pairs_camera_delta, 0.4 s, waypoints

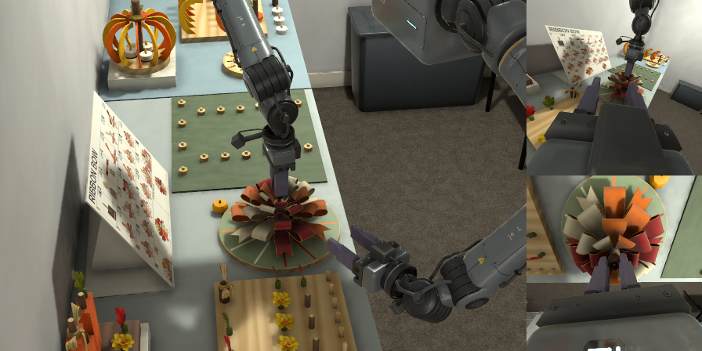R 36 25 1846, 2 80 60, -27 -58 77, 21. L 155 122 1554, -62 -46 63, 78 -38 50, 49. Base. Camera 1255, -2 -80 -60

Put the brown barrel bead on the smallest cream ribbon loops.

R: position x=+0 y=+11 z=+9 rotation rx=-0.1 ry=+0.0 rz=+0.0 grip=-5 | L: position x=+0 y=+0 z=+0 rotation rx=+0.0 ry=+0.1 rz=+0.1 | base forward=+0 left=+0 turn_left=+0.0
